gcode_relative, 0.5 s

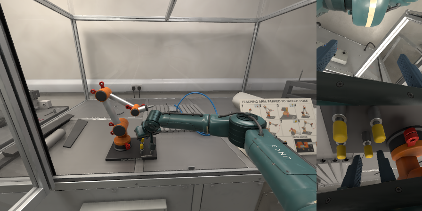R 683 -211 85, 64 4 -76, -6 100 0, 28. L 152 209 419, 2 11 -99, 11 99 11, 110. Base. Head -24 19. Camera 114 -39 464, 86 -39 -32, -41 -91 0

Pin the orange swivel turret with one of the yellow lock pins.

T1 G91 G1 X13.7 Y0.6 Z-15.8
